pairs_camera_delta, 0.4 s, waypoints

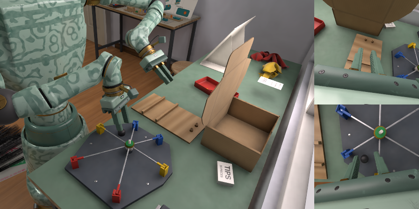R -119 66 754, 14 87 48, -40 49 -77, 37. L 46 -100 865, 62 79 0, -57 45 -69, 20. Base. Camera 596, 9 -79 -60

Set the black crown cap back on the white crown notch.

R: position x=-7 y=+1 z=+21 rotation rx=+7.0 ry=-9.4 rz=+7.7 | L: position x=+0 y=+0 z=+0 rotation rx=+0.4 ry=-0.7 rz=-0.3 | base forward=+0 left=+0 turn_left=+0.0
